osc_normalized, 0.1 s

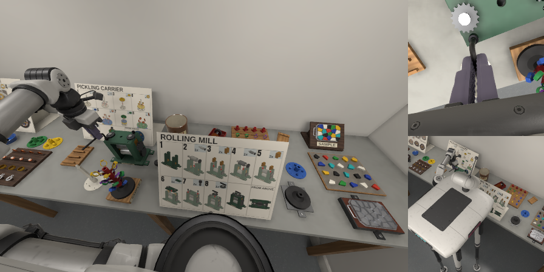R 558 483 1075, 6 3 -100, -14 -99 -3, 5. Base. Head 9 46. Camera 250 12 1457, 69 10 -72, 15 -99 0

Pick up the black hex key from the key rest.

[0.000, 0.001, -0.003, 0.005, -0.003, -0.013, 1.00, 0.000, 0.000, 0.000, 0.000, 0.000]
